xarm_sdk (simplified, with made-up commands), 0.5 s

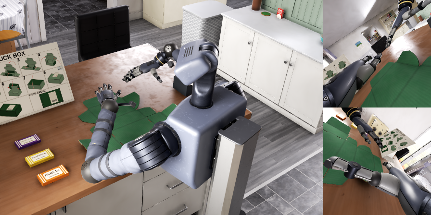R 629 -345 1020, 7 10 -99, 57 81 12, 96, tips 122 3 33, 26 143 97, 4 154 102, -17 145 97, -40 123 85. L 631 -105 1008, 41 -29 -87, -70 51 -50, 34, tips 68 -94 78, 25 -139 102, 4 -148 108, -19 -133 109, -39 -104 100. Base. Camera -585 974 2129, 52 -63 -57, -74 -67 6
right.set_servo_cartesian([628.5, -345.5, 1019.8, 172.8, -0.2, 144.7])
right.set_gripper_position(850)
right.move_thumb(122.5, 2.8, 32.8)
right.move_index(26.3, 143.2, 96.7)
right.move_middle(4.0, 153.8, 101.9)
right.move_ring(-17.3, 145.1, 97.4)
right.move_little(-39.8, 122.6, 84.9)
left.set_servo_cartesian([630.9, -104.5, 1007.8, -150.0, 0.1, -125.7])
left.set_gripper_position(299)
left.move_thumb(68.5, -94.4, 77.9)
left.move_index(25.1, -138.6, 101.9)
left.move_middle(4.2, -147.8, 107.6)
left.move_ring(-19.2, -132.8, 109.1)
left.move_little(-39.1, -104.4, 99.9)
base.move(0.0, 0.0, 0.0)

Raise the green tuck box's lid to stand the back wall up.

right.set_servo_cartesian([647.5, -361.4, 1015.5, 170.9, 2.4, 136.6])
right.move_thumb(121.5, 0.7, 31.6)
right.move_index(26.4, 143.3, 96.7)
right.move_middle(4.0, 153.7, 102.0)
right.move_ring(-17.2, 145.2, 97.3)
right.move_little(-39.8, 122.6, 84.8)
left.set_servo_cartesian([586.5, -105.9, 997.8, -152.7, -0.1, -126.2])
left.set_gripper_position(264)
left.move_thumb(55.2, -103.7, 74.5)
left.move_index(26.6, -143.6, 96.8)
left.move_middle(4.7, -152.6, 102.6)
left.move_ring(-17.4, -144.0, 98.4)
left.move_little(-39.8, -122.4, 85.4)
